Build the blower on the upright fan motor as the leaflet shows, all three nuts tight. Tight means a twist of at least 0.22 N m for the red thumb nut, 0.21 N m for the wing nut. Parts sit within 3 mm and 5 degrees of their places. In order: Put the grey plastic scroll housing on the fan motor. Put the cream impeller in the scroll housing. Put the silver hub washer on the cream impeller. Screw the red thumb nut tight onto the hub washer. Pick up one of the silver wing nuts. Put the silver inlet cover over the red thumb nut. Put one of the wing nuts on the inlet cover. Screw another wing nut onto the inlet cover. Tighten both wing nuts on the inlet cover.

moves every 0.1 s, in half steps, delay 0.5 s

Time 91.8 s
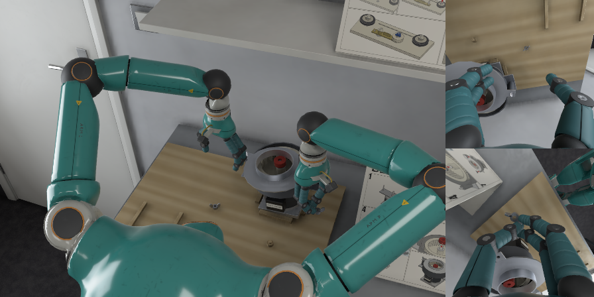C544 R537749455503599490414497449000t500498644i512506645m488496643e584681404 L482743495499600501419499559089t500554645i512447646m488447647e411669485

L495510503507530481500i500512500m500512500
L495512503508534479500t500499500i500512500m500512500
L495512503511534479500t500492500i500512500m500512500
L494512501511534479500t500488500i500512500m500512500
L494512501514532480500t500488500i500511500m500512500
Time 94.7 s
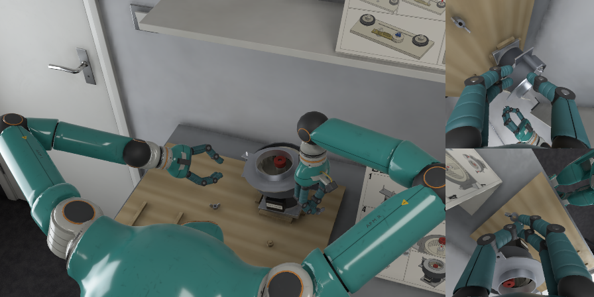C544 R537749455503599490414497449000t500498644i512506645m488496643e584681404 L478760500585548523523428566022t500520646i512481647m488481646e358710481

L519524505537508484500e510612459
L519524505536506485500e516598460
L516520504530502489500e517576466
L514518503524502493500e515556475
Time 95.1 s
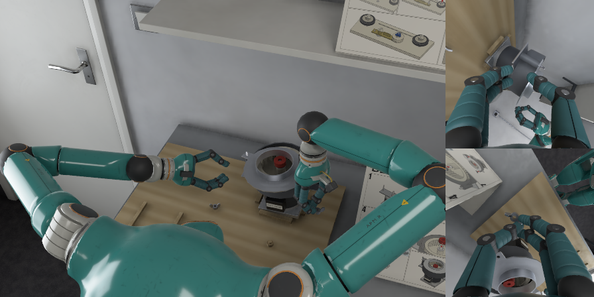C544 R537749455503599490414497449000t500498644i512505645m488496643e584681404 L483766501592532524520411541022t500520646i512481647m488481646e357735477

L508508502513502494500e510530485
Le503512493
hold
hold
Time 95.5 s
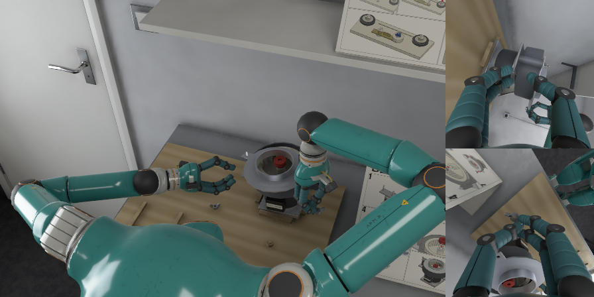C544 R537749455503599490414497449000t500498644i512505645m488496643e584681404 L487770502596515525512402515022t500520646i512481647m488481646e360756469

L502500499
L506502499
L509504499
L511502498
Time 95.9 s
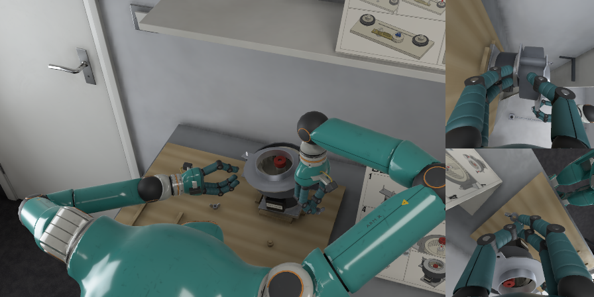C544 R537749455503599490414497449000t500498644i512505645m488496643e584681404 L488772503596510525509401507022t500520646i512481647m488481646e361760467

L511502498
L512502500
L511502503
L511502503
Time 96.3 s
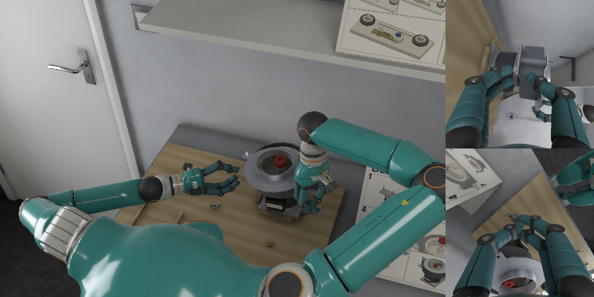C544 R537749455503599490414497449000t500498644i512505645m488496643e584681404 L489772503596510525509401507022t500520646i512481647m488481646e362761467

L511502503
L511502503
L511500503
L511500503e510508501
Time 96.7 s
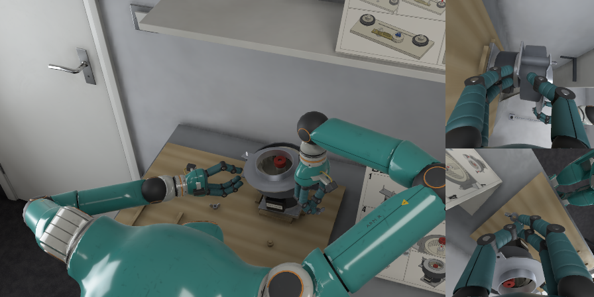C544 R537749455503599490414497449000t500498644i512505645m488496643e584681404 L491773503596510525509401507022t500520646i512481647m488481646e364762468

L509502504e512510500
L509502504e510508501
L511500503e511506503
Le507504500
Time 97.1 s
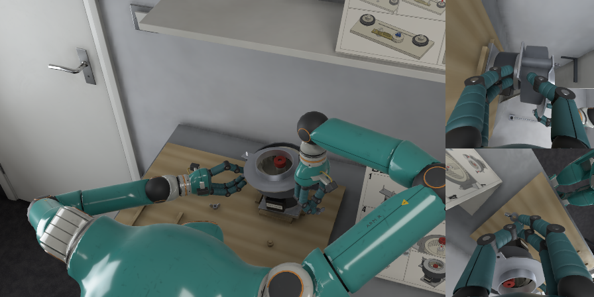C544 R537749455503599490414497449000t500498644i512505645m488496643e584681404 L494773503596510525509401507022t500520646i512481647m488481646e366763469

hold
hold
Rt500518490i500477486
hold
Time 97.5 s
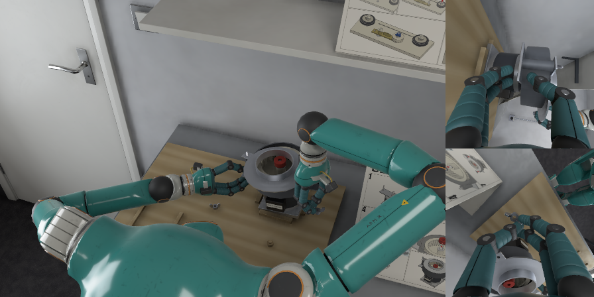C544 R537749455503599490414497449000t500498644i512505645m488496643e584681404 L496773504596510526509401507022t500520646i512481647m488481646e369765469

hold
hold
hold
Lt500495500i500505500m500504500
